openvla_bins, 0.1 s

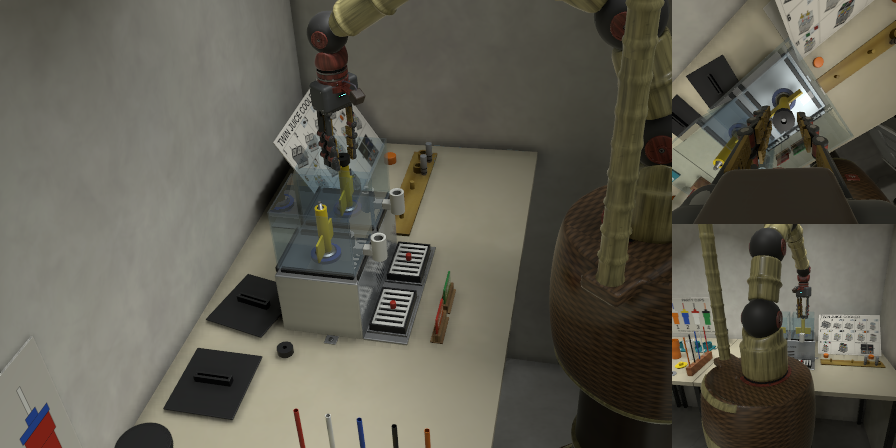R 12 -150 1701, 10 81 58, 78 -43 46, 42. Base. Camera 1164, -10 -81 -58

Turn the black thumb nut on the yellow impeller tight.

128 128 128 124 93 104 82 128 128 128
